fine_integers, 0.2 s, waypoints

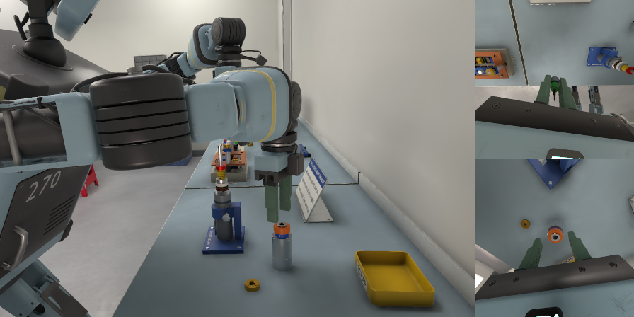R 548 1 120, 0 0 -100, 40 92 0, 52. L 426 325 275, -1 0 -100, -18 -98 0, 16. Base. Camera 543 -631 386, -11 96 -25, 99 10 -4
54833,119,12040,-6460,-30726,52,5180,42570,32462,27516,31256,-2855,-85,1647,0,0,0

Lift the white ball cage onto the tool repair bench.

53535,615,15948,-7915,-29876,-195,4880,42568,32467,27514,31257,-2855,-84,0,-4,-12,0
